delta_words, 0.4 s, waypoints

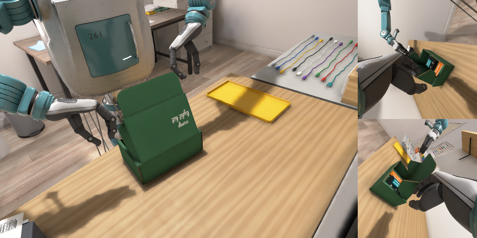R -219 371 446, 37 91 -15, 85 -27 46, 21, tips 15 29 125, 21 64 126, 5 65 125. L 6 317 661, 23 89 -40, 88 -1 48, 35, tips 15 -22 124, 21 -72 125, 4 -72 125. Base. Camera 537, -5 60 80, 100 8 0

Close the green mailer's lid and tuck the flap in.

R right 81 up 15 near 22 tipaway 21 cw 1 tipleft 4 close 6t500502500i500499500m500498501 L left 21 up 67 near 54 tipaway 13 cw 4 tipleft 5 open 7t500503500i500496500m500496500 B500500500
